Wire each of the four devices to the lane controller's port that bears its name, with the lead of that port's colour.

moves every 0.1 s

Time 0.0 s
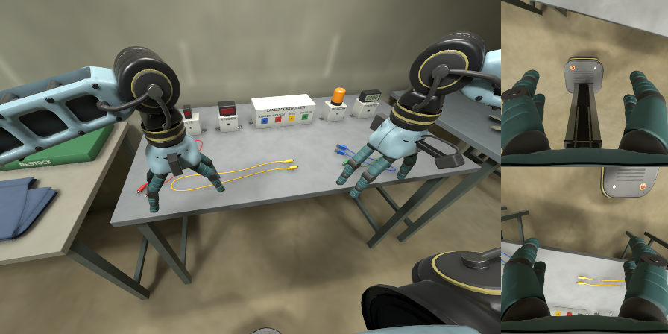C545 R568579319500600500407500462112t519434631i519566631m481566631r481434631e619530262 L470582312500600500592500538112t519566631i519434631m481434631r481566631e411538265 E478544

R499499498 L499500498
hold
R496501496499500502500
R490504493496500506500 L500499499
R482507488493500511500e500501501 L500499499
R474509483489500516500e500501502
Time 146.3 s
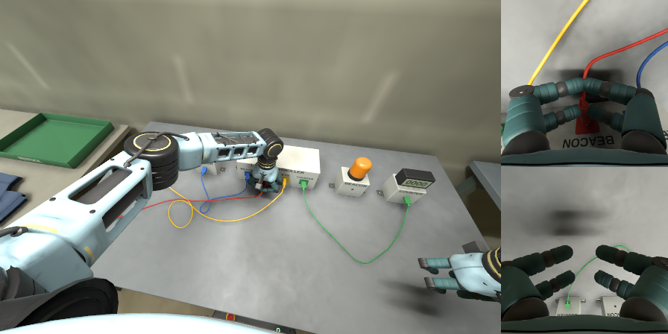C551 R610627267500600500402500520024t519480609i519520609m481520609r481480609e625547197 L516654348499600496406501533000t519504610i519494610m481489607r481511607e456574311 E512550

L501499509
L501499511
L501499512
hold
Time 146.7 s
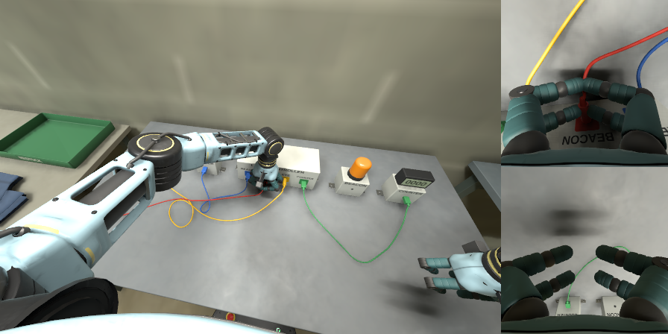C551 R610627267500600500402500520024t519480609i519520609m481520609r481480609e626547198 L516654350499600496406501533000t519504610i519494610m481489607r481511607e458575312 E512550

hold
L500500507m500521478
hold
hold
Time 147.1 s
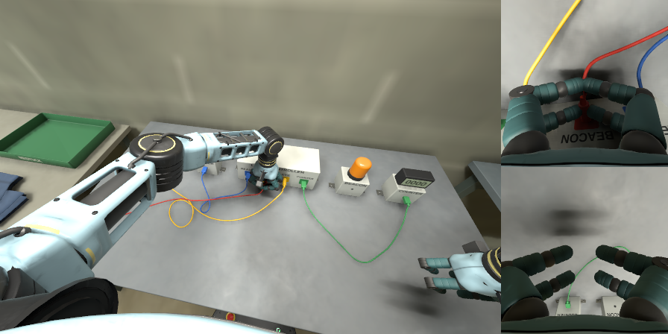C551 R610627268500600500402500520024t519480609i519520609m481520609r481480609e626547198 L516654351499600496406501533000t519504610i519494610m481490607r481510607e458575312 E512550

hold
L499500502
L498500498
L498500497
hold
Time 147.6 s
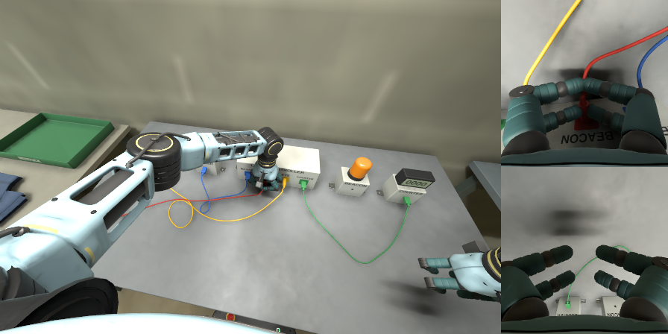C551 R610627267500600500402500520024t519480609i519520609m481520609r481480609e625547197 L516654350499600496406501533000t519504610i519494610m481490607r481510607e456575311 E512550

Lr500479478
hold
hold
hold
Li500524470
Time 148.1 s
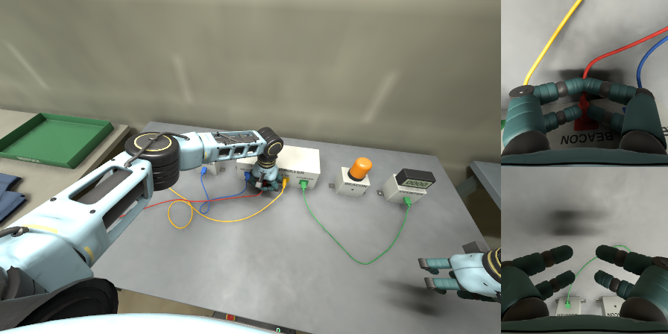C551 R610627267500600500402500520024t519480609i519520609m481520609r481480609e625547196 L516654349499600496406501533000t519504610i519494610m481490607r481510607e456574311 E512550

Lt500489486i500518479m500516485r500484485
Lt500503496i500502493m500503497r500497497
L499500498t500514499i500489499m500492502r500508502
Lt500516500i500486500m500490502r500509502
Lm500490502r500509502
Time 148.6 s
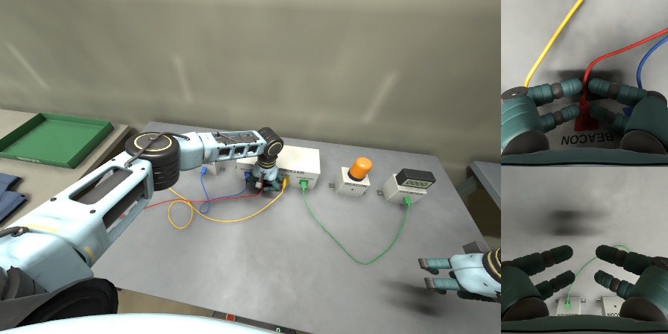C551 R610627267500600500402500520024t519480609i519520609m481520609r481480609e625547196 L516654349499600495406501533012t519515608i519487608m481485608r481516608e456574311 E512550

Lt500505501i500493501m500494502
L499499499m500498501r500502501
Lm500501500
Lr500499500
hold
L499498499
L496496498
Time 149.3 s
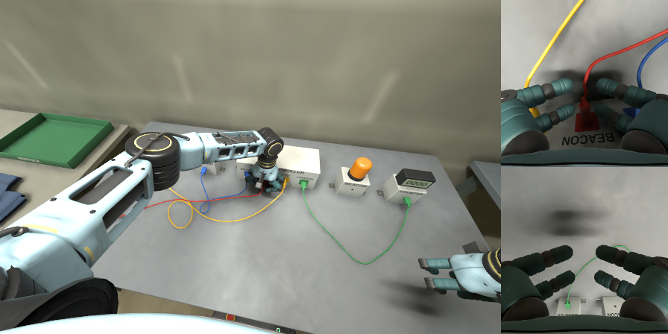C551 R610627267500600500402500520024t519480609i519520609m481520609r481480609e625547196 L516654348499600495406501533024t519520609i519480609m481480609r481520609e456574311 E512550

L486486492
L472477484500497500500e459483507
L451472478500487500500e436479505
L432474474500476500500e419478498
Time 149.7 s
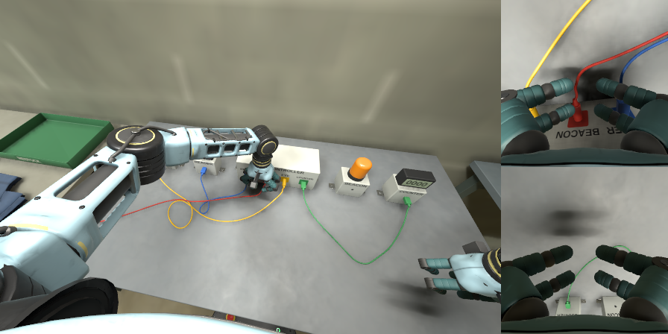C551 R609627267500600500402500520024t519480609i519520609m481520609r481480609e625547196 L511650346499600496405500532024t519520609i519480609m481480609r481520609e445571312 E512550

L419480474499468500500e413481489
L412486474499463500500
L410491476499462500500
L409494477499461500500
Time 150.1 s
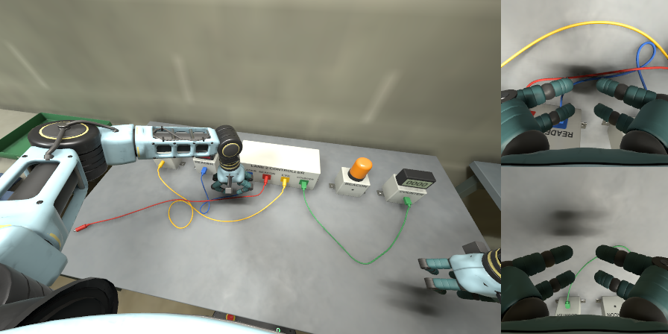C551 R610627267500600500402500520024t519480609i519520609m481520609r481480609e625547196 L485644338501600497400501496024t519520609i519480609m481480609r481520609e419566308 E512550

L408497478499461500500
L408499478499461500500
L408501479499461500500
L408503479499460501500
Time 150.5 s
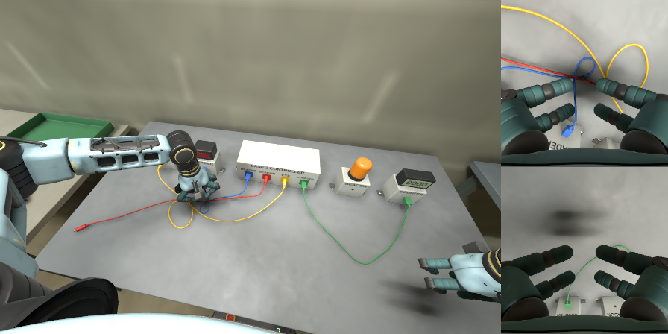C551 R610627267500600500402500520024t519480609i519520609m481520609r481480609e626547196 L458644332503600497410502457024t519520609i519480609m481480609r481520609e397563292 E512550

L407504480499460501500
L408505480499459501500
L408507481499459501500
L409508481499458501500
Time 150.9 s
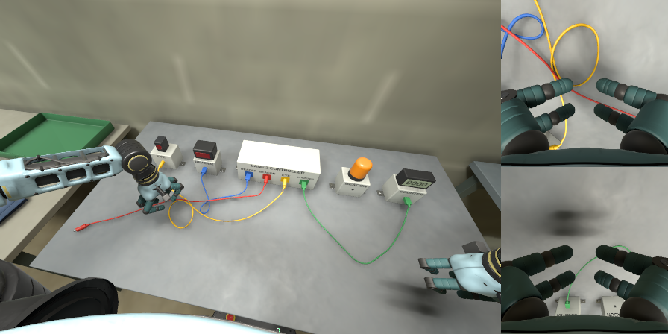C551 R610627267500600500402500520024t519480609i519520609m481520609r481480609e626547196 L434645327504600498432501427024t519520609i519480609m481480609r481520609e384560273 E512550

L409511482499457501500
L409512482499455501500
L411516482500452501500
Re500500501 L415518483500449501500e495496472
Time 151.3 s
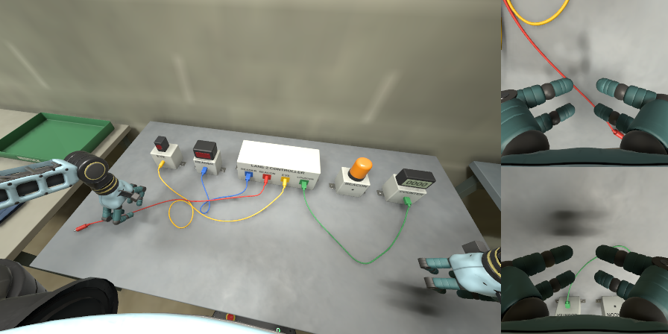C551 R610627267500600500402500520024t519480609i519520609m481520609r481480609e626547197 L403649321505600499478500403024t519520609i519480609m481480609r481520609e379556259 E512550

L431520486500452501500
L451519490500459501500
L471514494500472501500
hold
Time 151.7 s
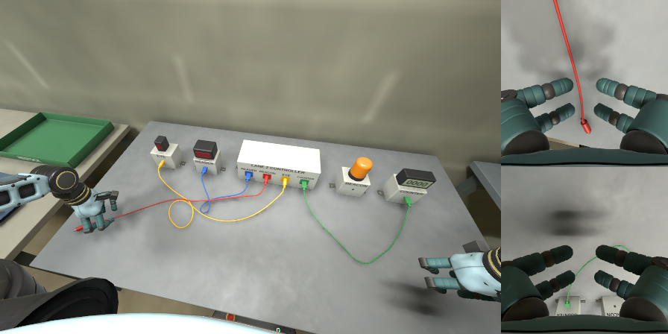C551 R610627267500600500402500520024t519480609i519520609m481520609r481480609e626547197 L386654318505600501520499402024t519520609i519480609m481480609r481520609e379556255 E512550

hold
hold
hold
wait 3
L502499499
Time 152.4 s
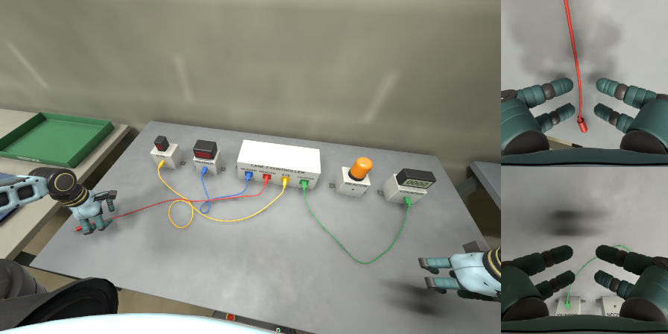C551 R610627267500600500402500520024t519480609i519520609m481520609r481480609e626547197 L384655318504600501529500404024t519520609i519480609m481480609r481520609e379556255 E512550

hold
hold
hold
hold
L493487498500496500500
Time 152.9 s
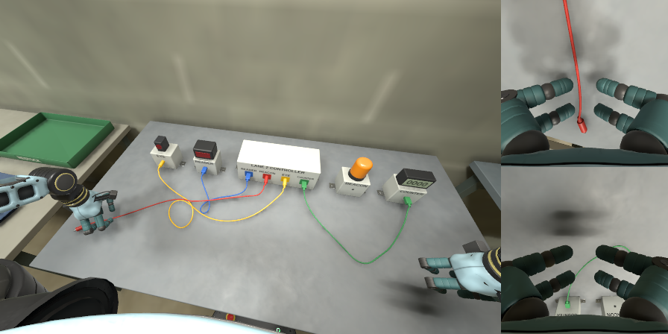C551 R610627267500600500402500520024t519480609i519520609m481520609r481480609e626547197 L384655318504600501529500404024t519520609i519480609m481480609r481520609e379556255 E512550

L484477497500491500500
L467478495500485500500
L454489493500480500500
L454506493500480500500
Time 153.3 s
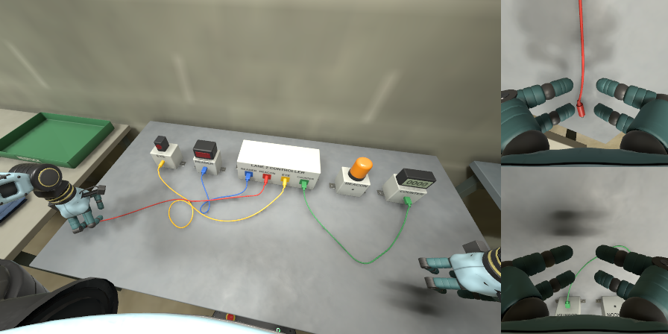C551 R610627267500600500402500520024t519480609i519520609m481520609r481480609e626547197 L378650317504600501538500407024t519520609i519480609m481480609r481520609e378554251 E512550

L463518494500483501500
L477518496500489501500
L488512497
hold
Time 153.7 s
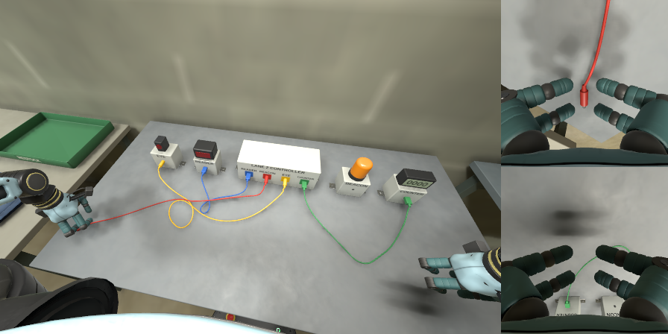C551 R610627267500600500402500520024t519480609i519520609m481520609r481480609e626547196 L367655315504600502553499415024t519520609i519480609m481480609r481520609e379555254 E512550

hold
hold
hold
L500508500
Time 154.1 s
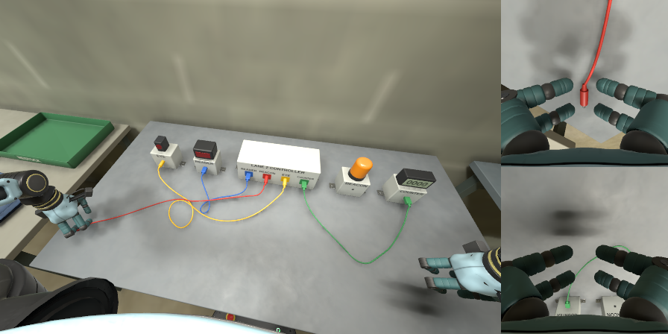C551 R610627267500600500402500520024t519480609i519520609m481520609r481480609e626547197 L367655315503600502554500416024t519520609i519480609m481480609r481520609e379555254 E512550

L500516500
L501521500
L501520499
L500516499
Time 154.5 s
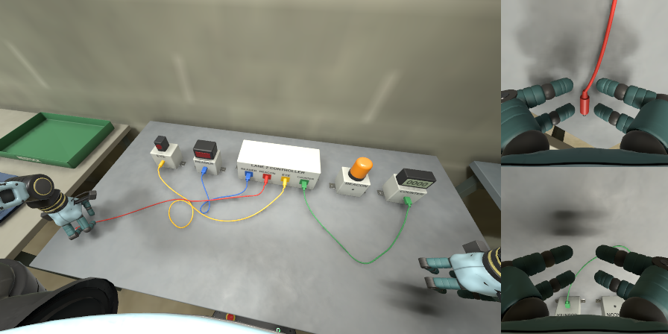C551 R610627267500600500402500520024t519480609i519520609m481520609r481480609e626547197 L367660315503600502554500416024t519520609i519480609m481480609r481520609e379557257 E512550

L500512499
hold
hold
L500501499
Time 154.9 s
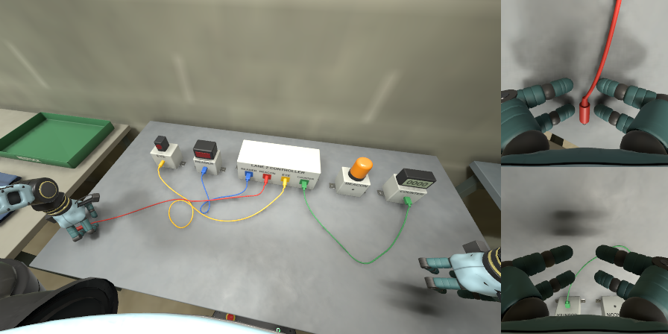C551 R610627267500600500402500520024t519480609i519520609m481520609r481480609e626547197 L367664315503600502554500416024t519520609i519480609m481480609r481520609e380558259 E512550

hold
hold
hold
Lt500495500i500505500m500505500r500495500
hold
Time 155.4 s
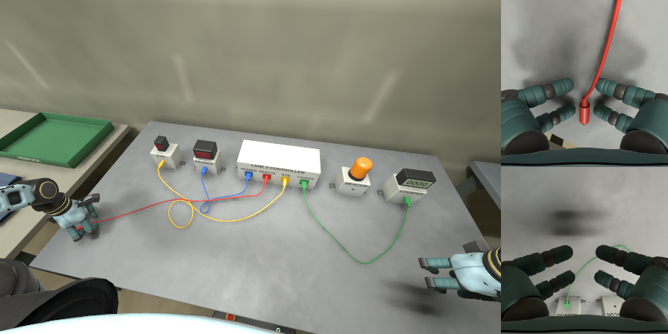C551 R610627267500600500402500520024t519480609i519520609m481520609r481480609e626547197 L367664315503600502554500416019t519518609i519482609m481482609r481518609e380558259 E512550

Lt500495500i500505500m500505500r500495500
Lt500495500i500505500m500505500r500495500
Lt500495500i500505500m500505500r500495500
Lt500495500i500505500m500503500r500495500
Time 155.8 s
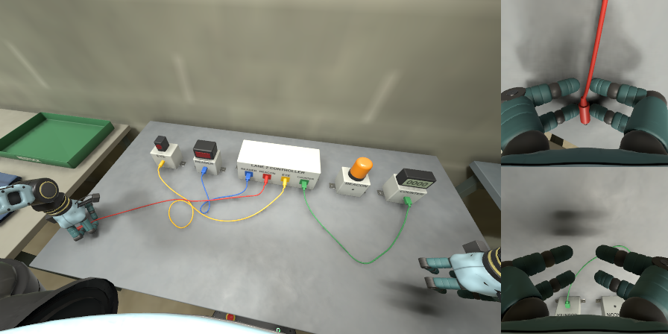C551 R610627267500600500402500520024t519480609i519520609m481520609r481480609e626547197 L367664315503600502554500416007t519512609i519488609m481487610r481513610e380558259 E512550

Lt500495500i500505500m500499500r500501500
Lt500495500i500505500
Lt500495500i500505500r500501499
Lt500495499i500505500
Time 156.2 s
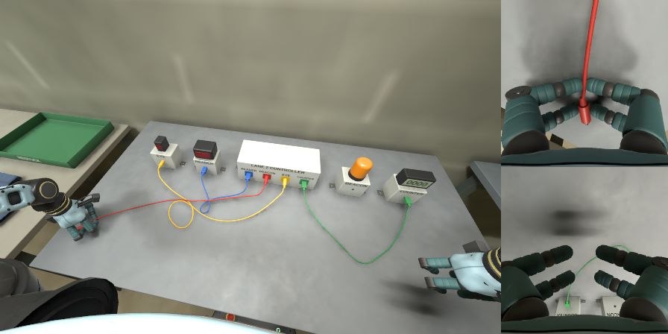C551 R610627267500600500402500520024t519480609i519520609m481520609r481480609e626547197 L367664315503600502554500416000t519508610i519491610m481486609r481514609e380558259 E512550

Lt500496497i500506496m500506497r500494497
Lt500489489i500516485m500517487r500483487
Lt500483482i500523474m500524477r500477477
Lt500482481i500524471m500524474r500476475
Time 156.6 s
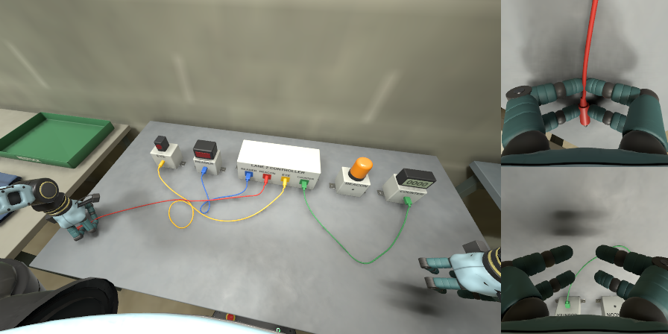C551 R610627267500600500402500520024t519480609i519520609m481520609r481480609e626547197 L367664315503600502554500416000t519506609i519492608m481488608r481511607e380558259 E512550

hold
Lt500484484i500522475
Li500521476
Lt500485486i500521477
hold
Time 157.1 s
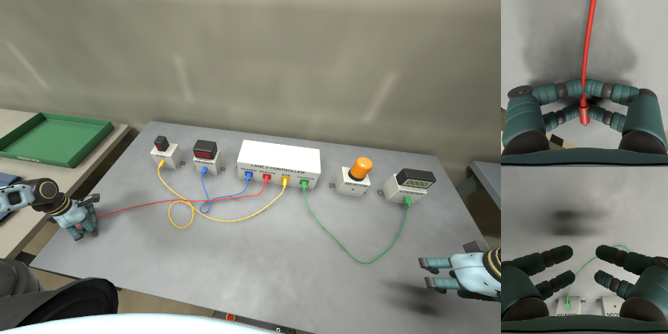C551 R610627267500600500402500520024t519480609i519520609m481520609r481480609e626547197 L367664315503600502554500416000t519505607i519494607m481488608r481510607e380558259 E512550

hold
L506481499501508500500
L513462499501516500500
Re500500501 L529445498501527500500e495488463
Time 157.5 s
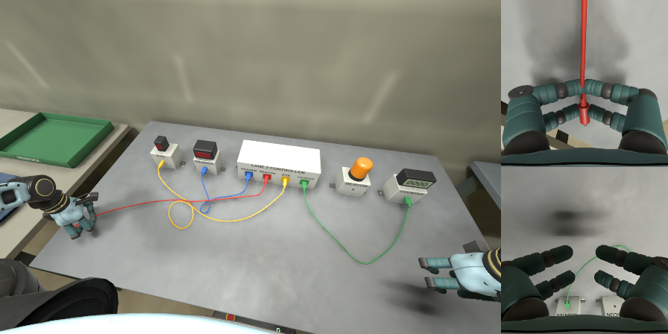C551 R610627267500600500402500520024t519480609i519520609m481520609r481480609e626547196 L369658315504600502546500411000t519504607i519495607m481488608r481510607e379556256 E512550

L546438496500535500500e496490462
L563441496500540500500
L574448496500542500500
L582457496499542500500
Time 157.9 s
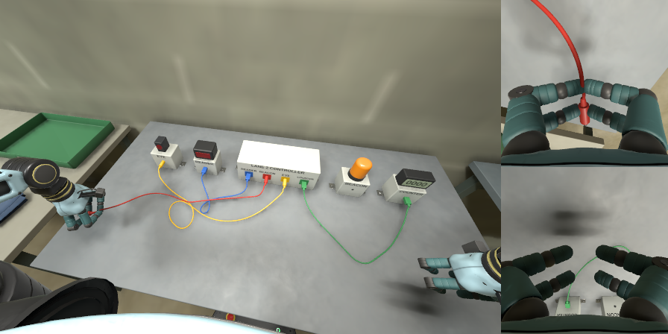C551 R610627267500600500402500520024t519480609i519520609m481520609r481480609e626547197 L387641315504600501508501400000t519504607i519495607m481488608r481510607e378554246 E512550

L587465496499541500500
L590472496499541499500
L592477496499540499500
L594482496500539499500
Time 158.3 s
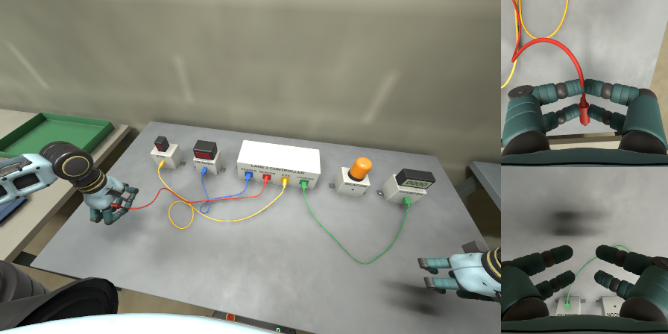C551 R610627267500600500402500520024t519480609i519520609m481520609r481480609e626547197 L414632314503600499466500406000t519504607i519495607m481488608r481510607e378553249 E512550

L595486497500539499500
L596490497500538499500
L596493498499538499500
L596496499499538499500e531516579
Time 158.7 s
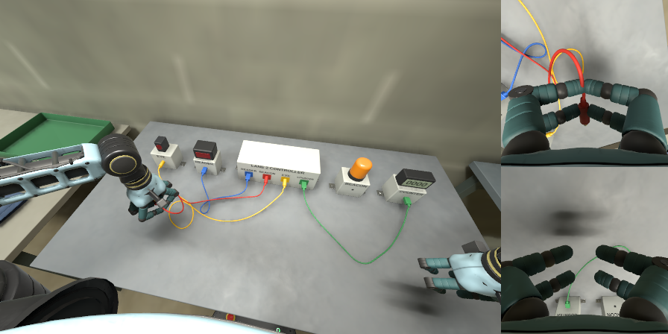C551 R610627267500600500402500520024t519480609i519520609m481520609r481480609e626547197 L439630314502600498436500423000t519504607i519495607m481488608r481510607e381557266 E512550

L595499500500537499500e543514582
L595502501500537499500
L594506503500537499500
L594510505500537499500
